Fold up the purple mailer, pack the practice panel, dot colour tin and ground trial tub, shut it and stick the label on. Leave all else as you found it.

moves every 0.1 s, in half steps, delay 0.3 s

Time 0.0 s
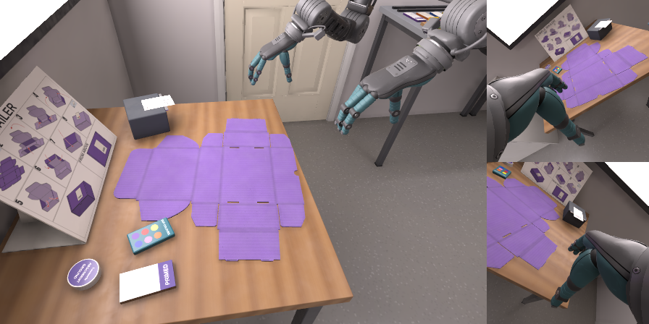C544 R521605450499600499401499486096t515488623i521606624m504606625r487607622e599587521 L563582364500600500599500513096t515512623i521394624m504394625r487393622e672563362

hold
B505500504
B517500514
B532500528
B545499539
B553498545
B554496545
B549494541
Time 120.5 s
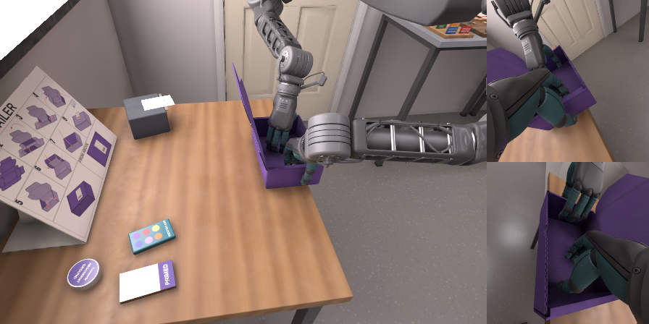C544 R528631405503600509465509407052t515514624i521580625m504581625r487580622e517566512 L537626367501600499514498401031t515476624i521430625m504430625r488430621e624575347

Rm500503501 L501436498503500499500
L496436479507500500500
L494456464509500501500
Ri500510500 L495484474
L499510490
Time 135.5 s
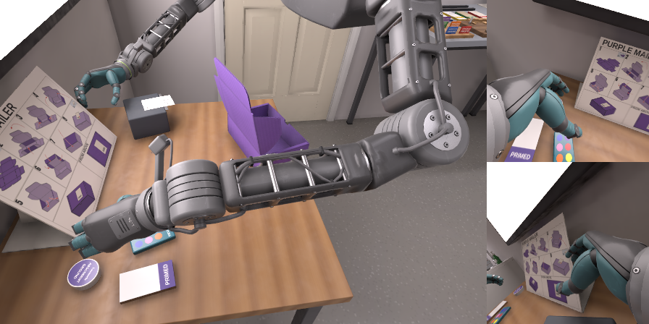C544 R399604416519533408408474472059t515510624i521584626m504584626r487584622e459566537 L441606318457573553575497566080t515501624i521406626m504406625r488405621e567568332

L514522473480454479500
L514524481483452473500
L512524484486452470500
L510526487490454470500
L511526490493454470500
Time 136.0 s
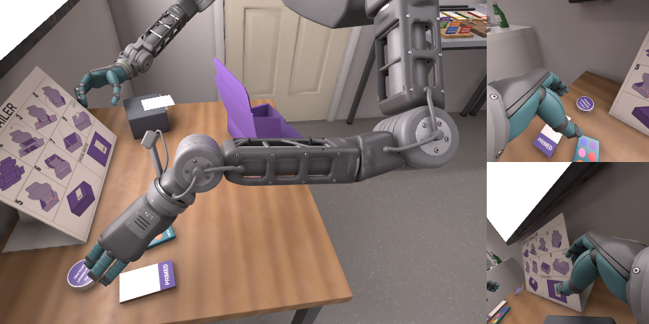C544 R399604416519533408407474472059t515510624i521584626m504584626r487584622e460566537 L446613308457589514539504592080t515501624i521406626m504406625r488405621e567575338

L511528493498454468500
L512528496504454467500
L512528496505454468500
L511528493512454470500
L511526493514458473500
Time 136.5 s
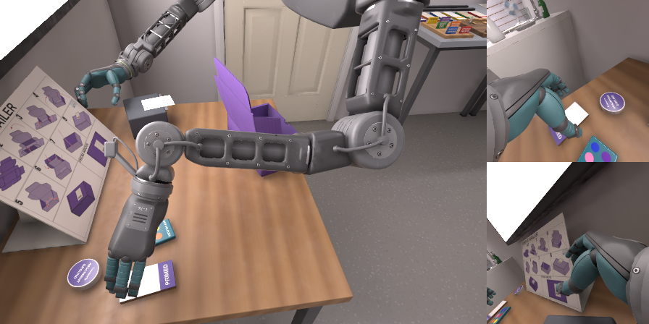C544 R399604416519533408407474472059t515510624i521584626m504584626r487584622e460566537 L450619304478597496502505600080t515501624i521406626m504406625r488405621e553579344

L508514495509474482500
hold
hold
L502502501
hold
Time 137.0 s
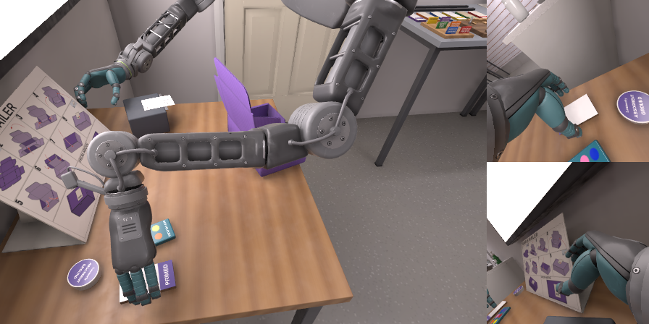C544 R399604416519533408407474472059t515510624i521584626m504584626r487584622e460566537 L453625303500600500469500595080t515501624i521406626m504406625r488405621e534578349

L499500502
hold
hold
hold
R545486518513492513500t500507500i500495500m500494500r500494500 L495480509501520503500t500494500i500504500m500506500r500506500e521498485
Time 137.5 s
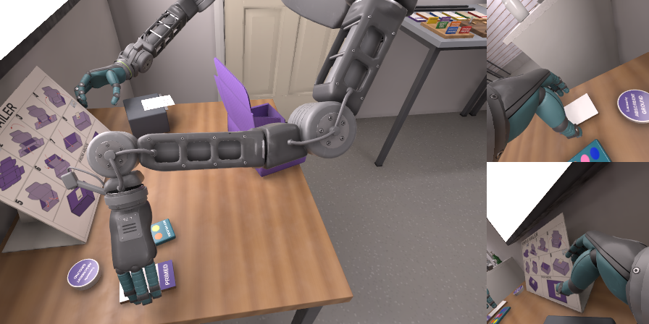C544 R399604416519533408408474472059t515510624i521584626m504584626r487584622e460566537 L453625303500600500470500595080t515501624i521406626m504406625r488405621e534578349

R590474537529486525500t500511500i500489500m500489500r500489500 L491460515500540504500i500509500m500510500e542498474
R607474544533482530500t500506500i500489500 L491466523499550506500m500505500e549500474
R604478541533478530500t500504500i500495500 L488480523500554507500t500495500i500503500m500505500r500505500
R597480536534476528500t500503500i500497500 L486482519502556508500m500501500
R596482535534476528500t501505499i500496499m500498499 L484482518502556508500t501488500i500504500m500504499
R596490535533474527500t500502500i500499500m500499500 L485486521503558507500t500496500i500502499m500501499
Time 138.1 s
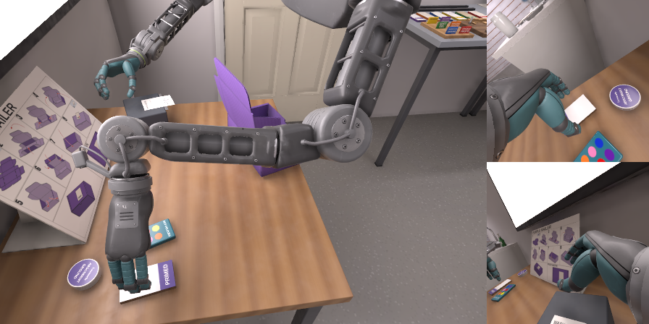C544 R414601423520551416415467460042t515518624i521575626m504575626r487575622e463562550 L451619306498600500494500600067t515495624i521414626m504414626r488411621e541577345

R596494535532472524500 L486488522503558507500t501489499i500507499m500504499
R589496534530470523500e482422517 L487486520505556508500t500504500i500499500m500499501
R588498533529466522500 L487486520505556508500
R586502532529464522500 L485484521505556510500
R586506532528462520500 L484484523509556512500e524476477
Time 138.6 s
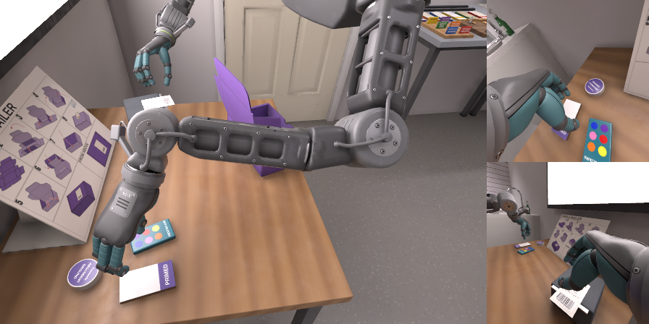C544 R440599433518579441436464432036t515521624i521572626m504572625r487573622e463545564 L447615312493600505546499589054t515486624i521418625m504417625r488415621e553576340

R584510531527460517500 L484484526513554517500e520476479
R581512529524458515500 L483482525515550521500
R580514530523456512500 L482482526522544525500
R580516530521454511500e475460473 L481482523531538531500
R578518529519454507500e478478470 L480482521538530533500
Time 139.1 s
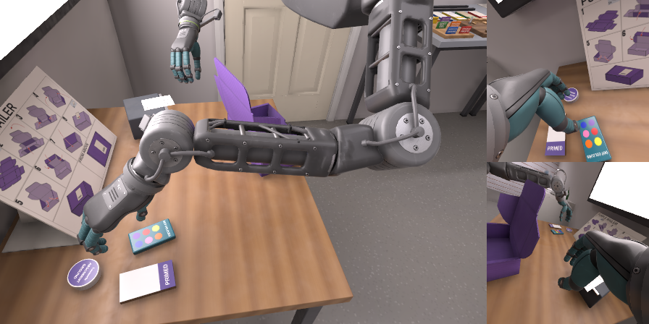C544 R463600443515594469469474408037t515521624i521573626m504572626r487573622e459529565 L443611319488598516585502553060t515490624i521416626m504416626r488415621e560570334

R576520526516454505500e479492469 L481484519545522530500
R566516508512456507500e473502455 L481488519548520525500
R555512487507460511500 L481490519550520521500
R551510475504462512500 L479488515552520518500
R550512472502462513500 L479492515553520514500
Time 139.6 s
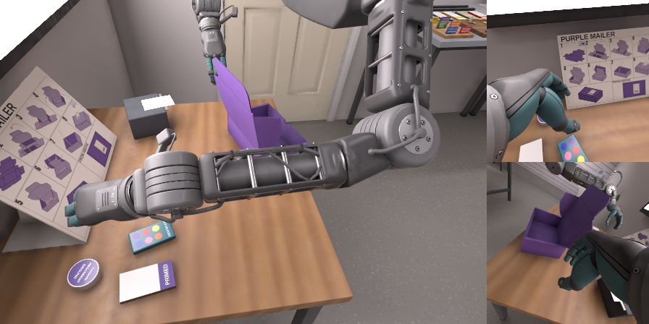C544 R486605452513599494516492402037t515521624i521573626m504572626r487573622e452522556 L437606328473580554596516524060t515490624i521416626m504416626r488415621e556573337

R553514464500466512500 L480492518550522510500
R554516454501470510500 L480494518546524505500
R552514438500480507500 L487494510529516502500
R543512426 L495498504
R532510447
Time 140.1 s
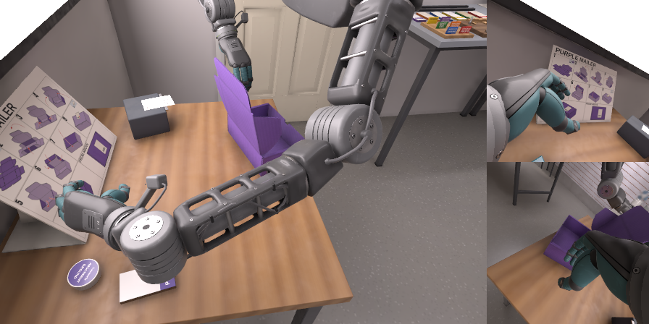C544 R499609446503600500547498412037t515521624i521573626m504572626r487573622e444524538 L432602333477545586597520516060t515490624i521416626m504416626r488415621e539574343

R514504481 L503504499500500500500
hold
hold
R500500500
R503500499500498500500 L503500499
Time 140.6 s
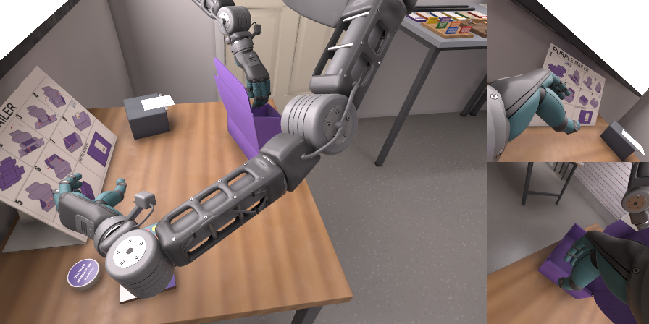C544 R509611432500600500554500416037t515521624i521573626m504572626r487573622e441532518 L431601335483533593597519511060t515490624i521416626m504416626r488415621e530571345

R502510501t500505500i500494500m500494500r500494500
R501536498e502522492
R505558496i500494500m500494500r500494500e506540490
R506566494t500504500i500494500m500494500r500494500e509546489
R504556498t500504500i500494500m500494500r500494500e510540495
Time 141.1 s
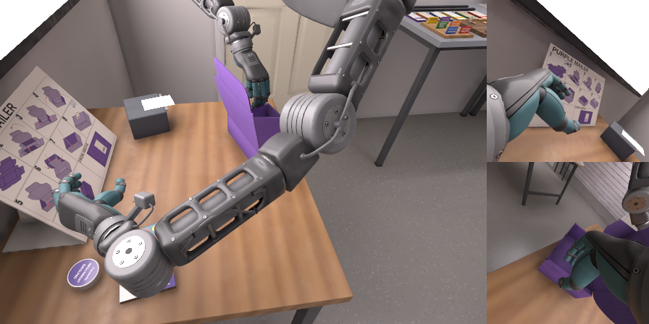C544 R508612433500600500555500417035t515521624i521572626m504571626r487572622e441532518 L431601335483533593597519511060t515490624i521416626m504416626r488415621e530571345

R500530500t500504500i500493500m500494500r500494500e507524500
R500508500t500505500i500493500m500494500r500494499e503508499
Rt500505500i500493500m500494500r500494500
Rt500505500i500498499m500494499r500494500
Rt500505500m500494499r500495500
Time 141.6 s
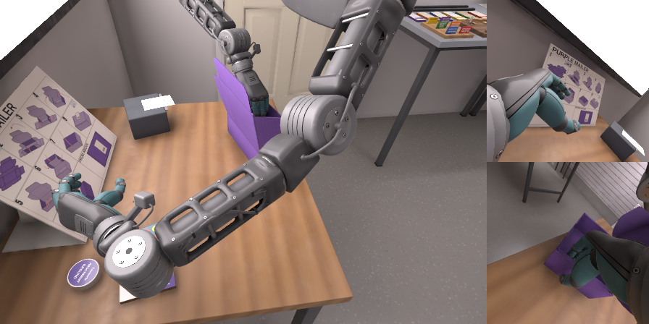C544 R509626432500600500555500417017t515529624i521561626m504560626r487561622e444542516 L431601335483533593597519511060t515490624i521416626m504416626r488415621e531571345

Rt500503499i500496499m500499499r500492500
Rt501515495i499488497m500496498
Rt503527488i498482493m501492495
Rt504532484i498480491m501491495r501494497
Rt504532485i499481491m501492496r501495497
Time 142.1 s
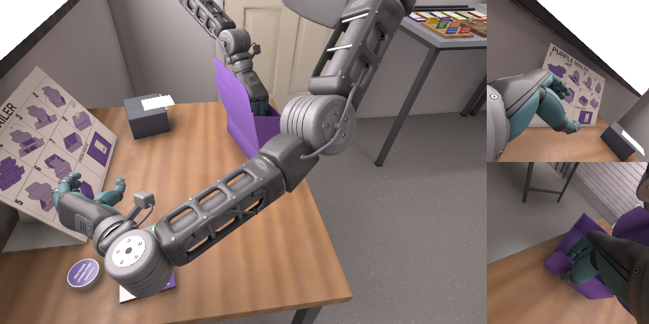C544 R509626432500600500555500417008t515533625i521556626m504555625r487552622e443542516 L431601335483533593597519511060t515490624i521416626m504416626r488415621e531571345

Ri500480491m500492496r502493497
Rr502494497
R496500500500502500500
R483498494
R468498487500504500500
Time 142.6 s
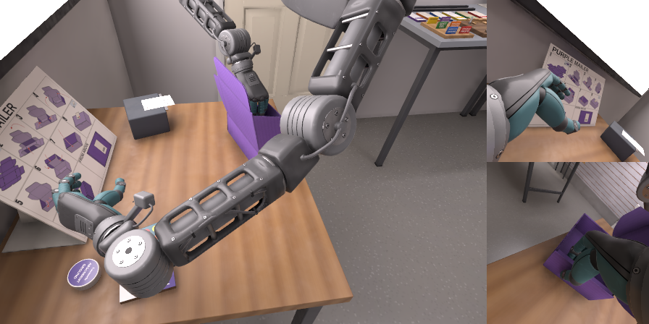C544 R509626432500600500555500417004t516535624i521554625m504553624r487550622e443542516 L431601335483533593597519511060t515490624i521416626m504416626r488415621e531571345

R452500480500506500500m501493497r500496498
R442500476500508500500
R440500475500508500500e492466486
R439500474500508500500
R440500472500508500500
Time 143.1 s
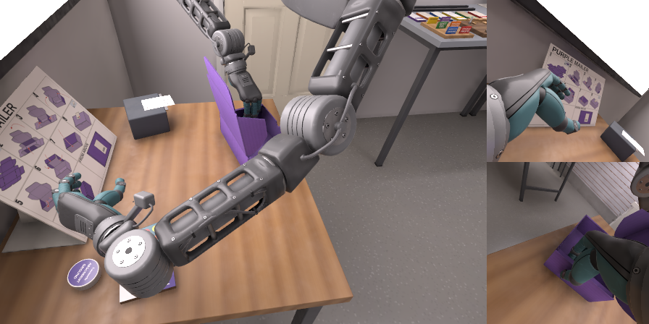C544 R503626429500600500553500415003t516535624i520554626m504552624r488549622e443539516 L431601335483533593597519511060t515490624i521416626m504416626r488415621e531571345

R439500474500508500500
R440500475500508500500
R440500475499508502500
R439500474501508503500t502532485r501495498e500492488
R439502474502508501500e501508498
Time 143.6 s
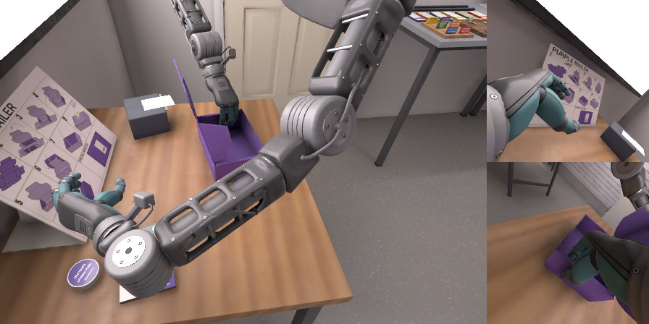C544 R486626422501600500546500411003t516535624i520554626m505552625r487550622e441530511 L431601335483533593597519511060t515490624i521416626m504416626r488415621e531572345

R441502473500508500500
R440502475500508500500
R439502474500508500500
R439502474500508500500
R439502474500508500500
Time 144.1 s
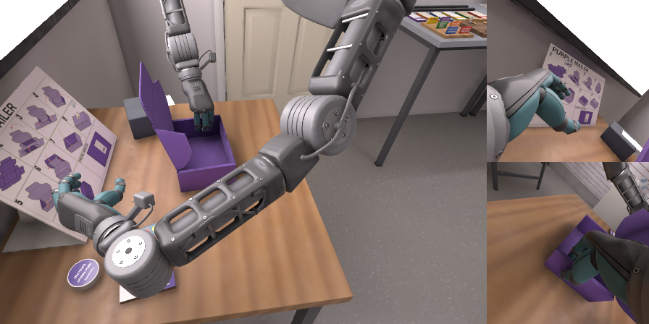C544 R468626414500600500538500408003t516535624i520554626m505552625r487549622e441529509 L431601335483533593597519511060t515490624i521416626m504416626r488415621e531571345

R445502475499506502500e503514488
R456504480499506502500
R471504487t501531485i499479490m500494497r502495498
R486504496
hold
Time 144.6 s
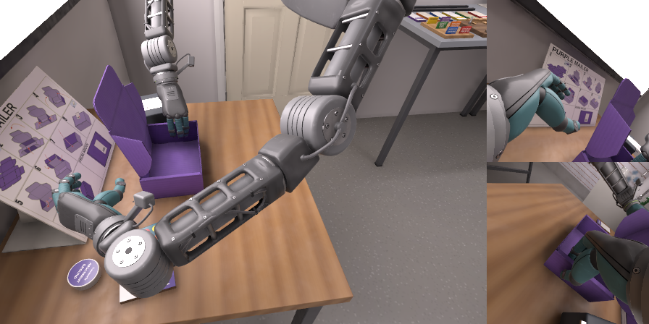C544 R454626408501600500533500405003t516535624i520554626m505552625r487549622e442533508 L431601335483533593597519511060t515490624i521416626m504416626r488415621e531572345

hold
R500508500 L498498522500502500500
R500512500 L497498543501504498500
R501512503 L498500553499504497500
L497498550498504499500
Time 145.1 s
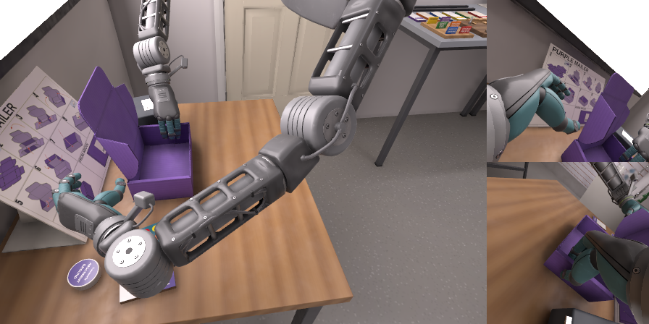C544 R449626406500600500531500405003t516535624i521554626m504552625r488549622e442535507 L431601335483533593597519511060t515490624i521416626m504416626r488415621e532573345

R502512504 L501496545496500495500
L503494542495498490500
L500492538490494482500
L492488535485492479500
Rt500531486m500495498 L485488533482492480500
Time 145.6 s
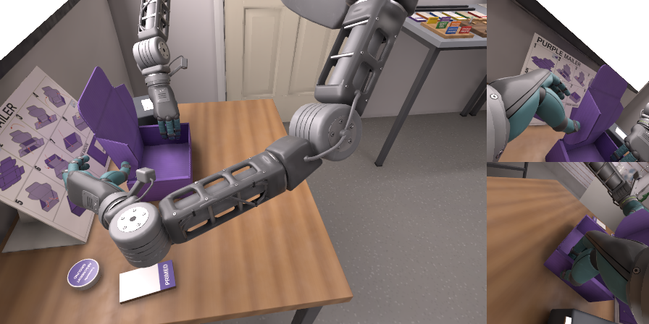C544 R449626406500600499531499405003t516535624i521554625m504552624r488549622e442535507 L430600348486535592598516509060t515491624i521416626m504416626r488415621e539579348

L479488530481492481500
L486490519487494490500
R502512501 L496496507
hold
hold
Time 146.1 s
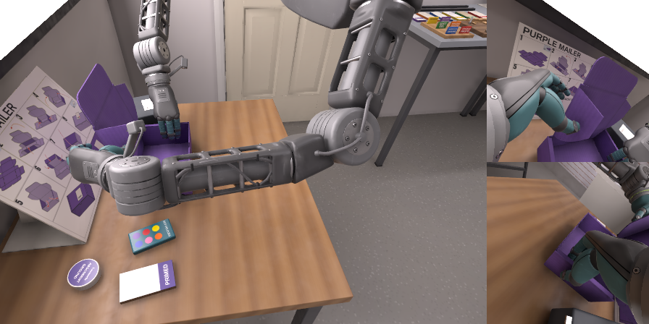C544 R449626406500600499531499405003t516534624i521553625m504551624r488548622e442535507 L427598357488551585599500514061t514491624i521416626m504416626r488415621e543577344

L500502504501502494500i500505500m500505500r500505500e497492493
R503510499 L499502506504502490500e493488493
L500502504505502489500i500505500m500505500r500505500
R503508499 L500504507505502489500i500505500m500506499r500505500
R504506500 L500504507505502489500i500505500m500506500r500505500
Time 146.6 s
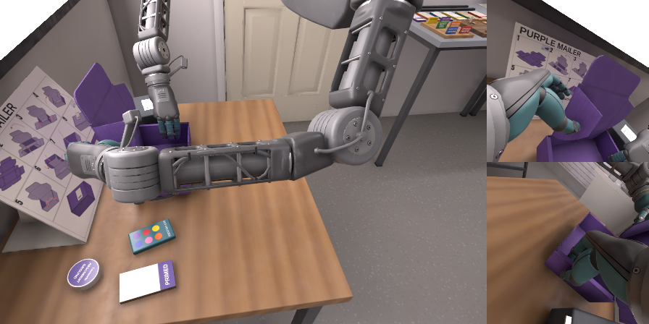C544 R449626406500600499531499405003t516534624i521553625m504551624r488548622e442535507 L427598358489551585599498514060t514491624i521417626m504416626r488416621e543577344

L500504507502502489500i500505500m500506500r500505500
L500504507502502489500i500506500m500505500r500505500
L500504507503502488500i500506500m500506500r500505500
Rt499532486m500497499r500497498 L500504507503502488500i500506500m500506500r500505500
L500504507504502490500i500506500m500505500r500505500
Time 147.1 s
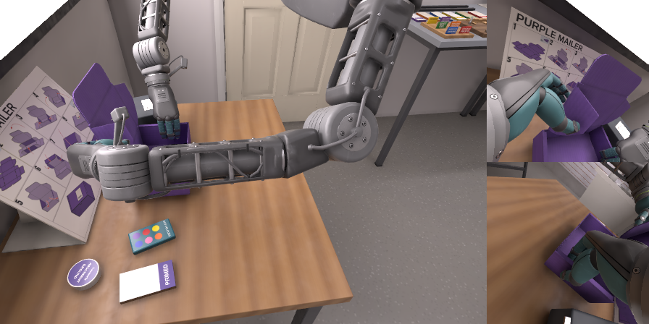C544 R449626406500600500531500405003t516534624i520553625m504551624r488548622e442535507 L427599359497549587598487511050t514491624i521426626m504426626r488425621e540574343

L500504507504500490500i500506500m500506500r500505500
R503506499 L500504507502500489500i500506500m500506500r500505500
L501502506500502493500i500506500m500506500r500505500
Li500506500m500506500r500505500
Li500506500m500506500r500505500
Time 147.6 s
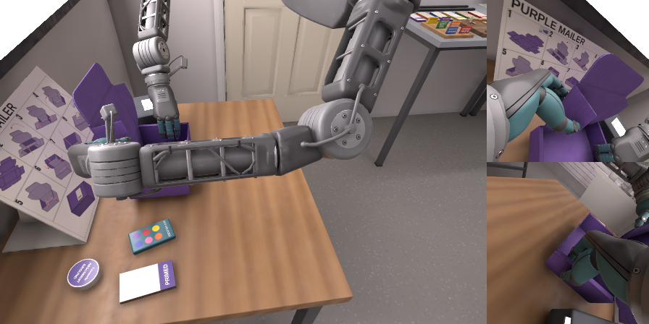C544 R449626406500600500531500405004t515534624i520553625m504551624r487548621e442535506 L428600361503546589597476509041t514492624i521435626m504435626r488432621e537573343

Li500506500m500506500r500505500
Li500507499m500506499r500505500
Lt501490500i500504499m500502499r500509500
Lt502475497i499509496m500504497r500509500
Lt503463493i499514493m500506496
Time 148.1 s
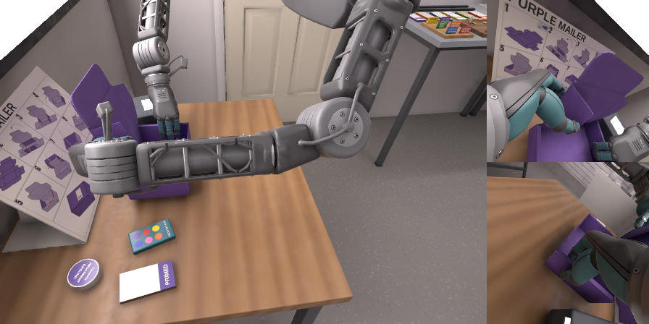C544 R449626406500600500531500405004t516534624i520553625m504551624r487548621e442535506 L428600362505546589596474509034t514492624i521443626m504443626r488439621e536573343

L500500500t503466491i499517491m501508495r501506497
Lt502475492i498518492m501510497r501505498
R503506502 Lt501487497i499518494r500503499
Lt502488497i501517494m500507499r500501500
Lt501488496i499515493
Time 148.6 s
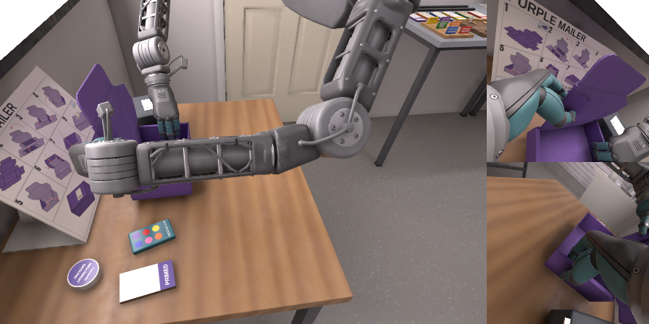C544 R449626405500600499531500405004t515534624i520553625m504552625r487549621e442535506 L428600362505546589596474509003t516469622i520451623m504450622r488450621e537573343

L502500501t501485495i499512494m500503499r500501500
Lt501479494i498512494m500506499
hold
Rt499517494i500489496m500498499r500498499
Rt500501500i500500501m500499500r500500501 Lm501507496
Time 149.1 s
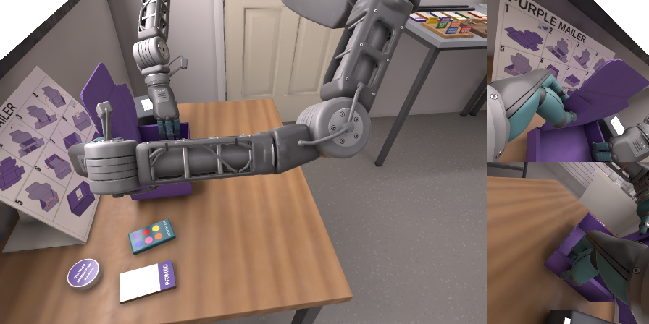C544 R449626405500600499531499405004t515534624i520553625m504552625r487549621e442535506 L428600362504546589596474509003t515473623i520455623m505454623r488452620e537573343

Rt500498500i500502500m500502500r500502500
Rt500496500i500505500m500505500r500504500 Li497511495r500501500
Rt500491500i500512499m500514500r500516499
Rt500487500i500516500m500513500r500519501
Rt500493499i500512499m500513500r501513500 Lt501478493i497509495
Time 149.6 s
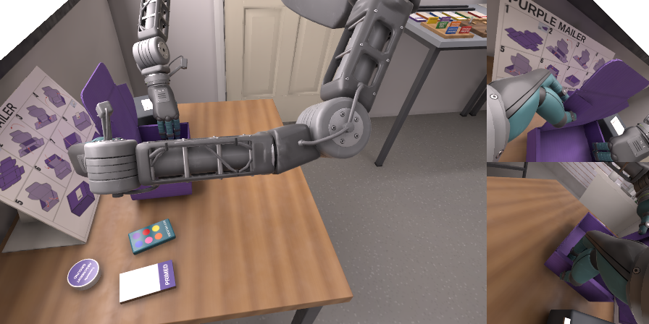C544 R449626405500600500531500405007t515532625i521555626m503552625r487549622e442535506 L428600361504546589596474509003t515473624i522456624m503455624r488453620e536573343

Rt500499500i500505500r501508500
Lm502507495r500501500
hold
Rm501500501
Li497509496m502508495r500502499
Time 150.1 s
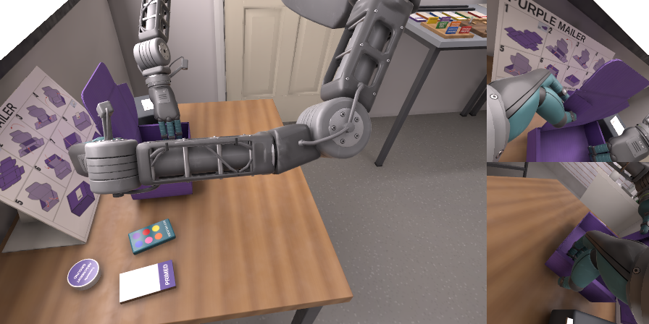C544 R450626406500600500531500405033t515522624i521570625m503570625r488569622e442535506 L428600362504546589596474509003t515473624i523456623m503455624r488453621e537573343

R501484498500502500500 L499502497503500499500
R503454499500506500500 L500508493504500500500
R503432499500508500500e490442508 L501512491506500501500t502477493i501512495m501509495
R503426499500508500500e492438505 L502512492509500501500t503474491i501513493m500510494r501502499
R503444499 L501510494t503475492i501512494
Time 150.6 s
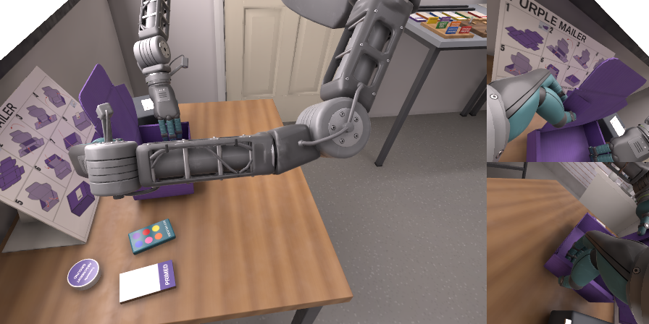C544 R450624405500600500530500405032t515523625i521570626m504570626r488570622e442534506 L428600361504545589596474508002t514473624i518455623m505455624r487454620e536573343

R502474501503502499500 Lt503474491
Lt503470489i498513494m501511493
Lt503472490i498512494
Lt502479493i499509496m501509494r500501500
R500500504496506495500t500489500i500511500m500511500r500512500 Lt501489497i499504498m500505497r500501500
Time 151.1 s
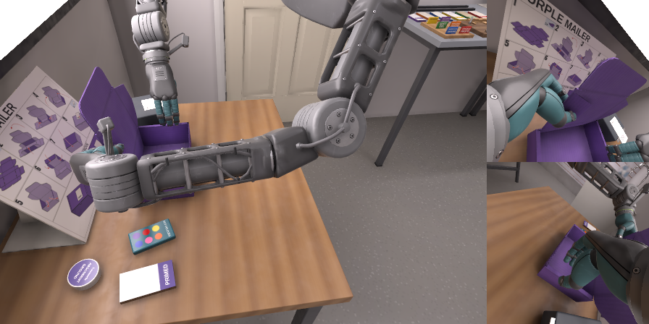C544 R451610405500600500525500403032t515523625i521570626m504570626r488570622e440522508 L428602360504541591596474507002t514473624i521455624m505455624r488455620e535573344

R497500512493520489500t500486500i500514500m500514500 Lt500499500i499500500m500499500r500499500
R495500520491528485500r500512500 L500500500502500501500t500501500i498497501m501497500r500497500
R494498522490530482500r500506500 Lt500503499i499495501m501495500r500495500
R495498520488530481500 L509496482498498499500t500507499i500486501m500483500r499483501
R497500520487528483500 L525490447496496500500t501519499i500461500m500475501r499472502
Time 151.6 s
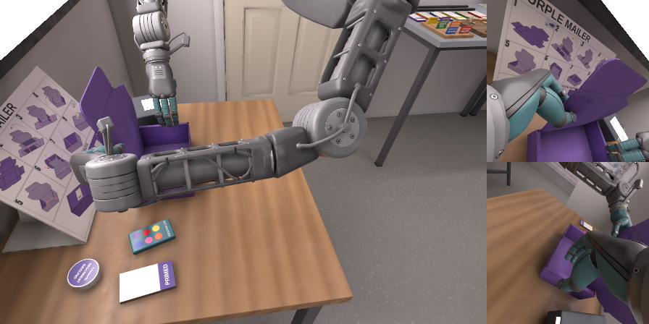C544 R450610407506600497516496401053t515513625i521581626m504581626r488580622e440522511 L428602360504541591596474507005t514475624i522456624m504455624r488455620e535573344

R497500520489528484500e504510540 L537484422493496500500t501530499i499448495m500465502r499462501
R497498517487528483500e507524546 L540482416493496500500t501529499i499460497m500467501r501470501
R496498518485528482500 L534490425487486502500t500512500i499483499r501483500
R495498520485528482500 L529506438480470506500t500497501i500500503m500489500r501491499
R496500521487528480500 L529518445472458507500t500492501r500495499
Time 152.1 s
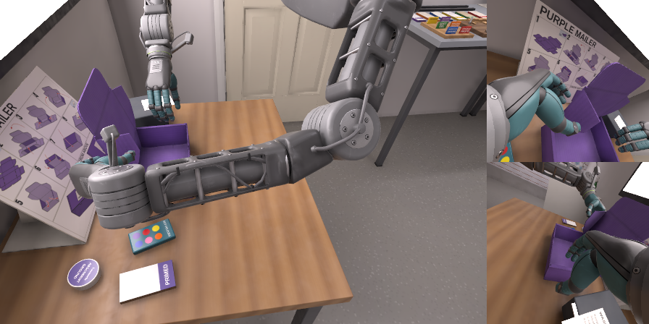C544 R450610412519597482487485402059t515510625i521584626m504584626r488585622e441523522 L433600347502544590596475511067t515499624i521412624m504423625r487420622e539572340

R497500520485528482500 L528520447471454506500
R494498517484528483500 L523518448470454503500
R491498518483526482500 L520518449471456498500t500499500
R491498518481526481500 L520520449470456496500
R494498517481526481500 L518522448472456492500
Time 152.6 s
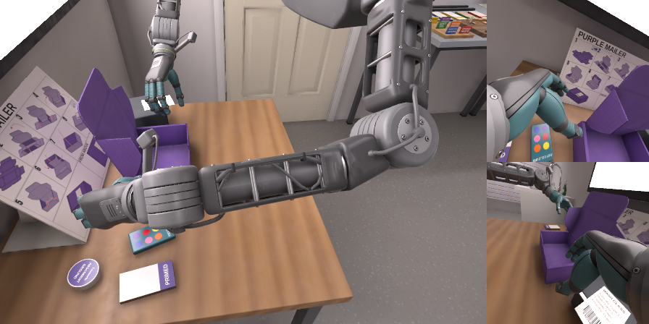C544 R449609417528588463459476412059t515510625i521584626m504584626r488585622e446538538 L440603330472562573588485546080t515501624i521406626m504407625r488406622e559571334

R493500519483526482500 L518522452472456488500
R491498518480524483500 L516522456474456484500
R488498519479524485500 L514522462477454481500
R488498519479524485500 L513524471480454476500
R487500518478524482500 L512524477483454473500
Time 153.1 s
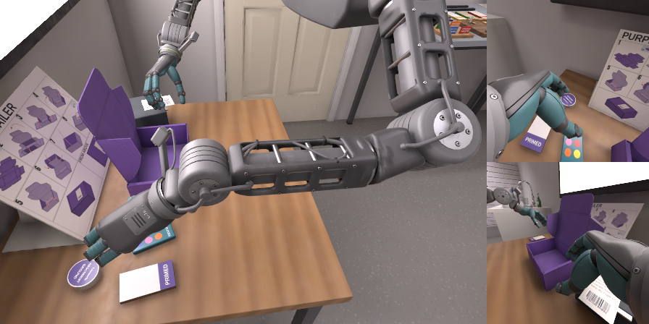C544 R447607421531573439433472431059t515510625i521584626m504584626r488585622e462558554 L445610314454582534558499582079t515500624i521406626m504407625r488406621e571569333

R483498516477524484500 L510524483486454473500
R476498516476524485500 L510526487490454470500
R472498515476522485500 L511526490494454468500
R460500515476522485500 L508526491497454467500
R447498514475520487500 L508528491501454468500
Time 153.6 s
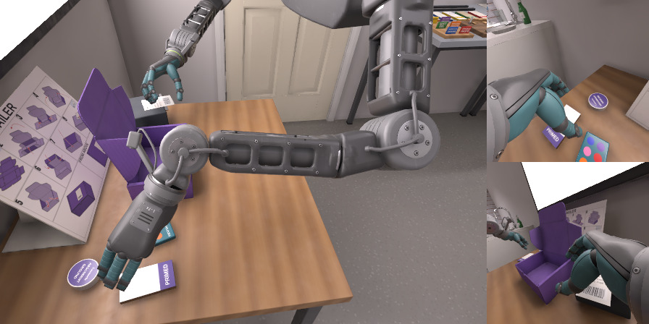C544 R443606425526556422417471452059t515510625i521584626m504584626r488585622e476569559 L448615307464593505523503597079t515500624i521406626m504407625r488406621e564576339

R434500509479516489500 L510528492508454468500
R421500503484512492500 L511528490512454470500
R415498497490508496500 L506522494510466476500
R414500492 L501510498506484487500
R415500490 L502502501
